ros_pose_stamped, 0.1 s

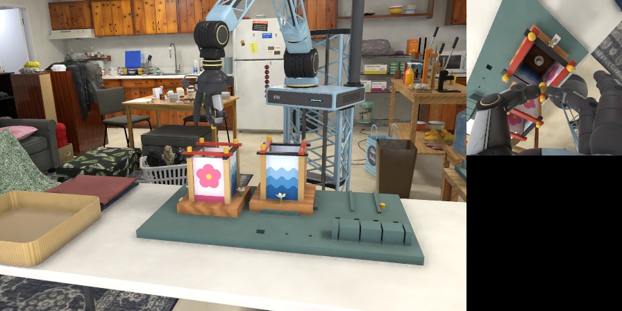R 756 107 294, -2 -5 -100, -47 -88 5, 8, tips 0 -19 158, 30 100 173, 0 12 160, -30 100 173. Base. Camera 1642 989 542, -71 -64 -27, -66 75 -3
pose: {position: {x: 0.7562, y: 0.1074, z: 0.2942}, orientation: {x: 0.969, y: -0.244, z: -0.002, w: 0.025}}
gripper: {position: 0.0076}
thumb: {thumb_x: 0.0000, thumb_y: -0.0187, thumb_z: 0.1584}
index: {index_x: 0.0303, index_y: 0.0999, index_z: 0.1734}
middle: {middle_x: 0.0000, middle_y: 0.0123, middle_z: 0.1602}
ring: {ring_x: -0.0303, ring_y: 0.1001, ring_z: 0.1732}
base: {forward: 0.0000, left: 0.0000, turn_left: 0.000}

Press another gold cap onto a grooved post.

pose: {position: {x: 0.7172, y: 0.1436, z: 0.3010}, orientation: {x: 0.973, y: -0.232, z: -0.003, w: 0.021}}
gripper: {position: 0.0000}
thumb: {thumb_x: 0.0000, thumb_y: -0.0152, thumb_z: 0.1568}
index: {index_x: 0.0303, index_y: 0.0999, index_z: 0.1733}
middle: {middle_x: 0.0000, middle_y: 0.0073, middle_z: 0.1582}
ring: {ring_x: -0.0303, ring_y: 0.0998, ring_z: 0.1734}
